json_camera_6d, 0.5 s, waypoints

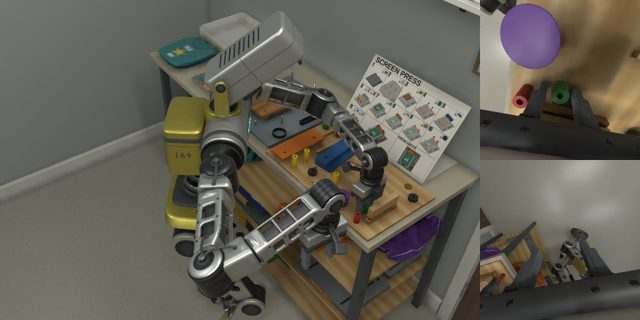R 186 233 1234, 0 75 66, -87 33 -37, 60. L 400 152 1662, 1 75 66, 78 -42 47, 38. Base. Camera 2051, -1 -75 -66
{"right": {"position": [0.186, 0.233, 1.234], "rotation": [0.495, 0.576, -0.651, -0.869, 0.331, -0.369], "gripper": 0.060}, "left": {"position": [0.400, 0.152, 1.662], "rotation": [-0.631, -0.511, 0.583, 0.775, -0.424, 0.468], "gripper": 0.038}, "base": [0.000, 0.000, 0.000]}

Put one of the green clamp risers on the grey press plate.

{"right": {"position": [0.186, 0.233, 1.234], "rotation": [0.495, 0.576, -0.651, -0.869, 0.331, -0.369], "gripper": 0.060}, "left": {"position": [0.400, 0.151, 1.662], "rotation": [-0.631, -0.510, 0.584, 0.775, -0.424, 0.468], "gripper": 0.018}, "base": [0.000, 0.000, 0.000]}
